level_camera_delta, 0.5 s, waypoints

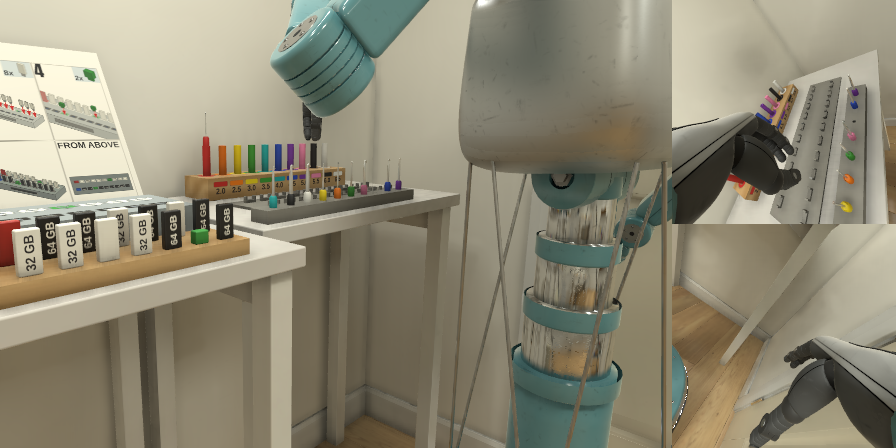R 533 392 1109, 0 100 1, -61 -1 79, 96, tips 15 -12 123, 21 106 124, 4 106 125. L -41 22 980, 0 100 0, 15 1 -99, 21, tips 16 -29 124, 24 -65 125, 6 -65 125. Base. Camera 962, 0 19 98, 100 -2 0

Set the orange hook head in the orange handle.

R500500500t500500500i500500500 L546528479499509499501t500499500i500500500m500499500 B500500500
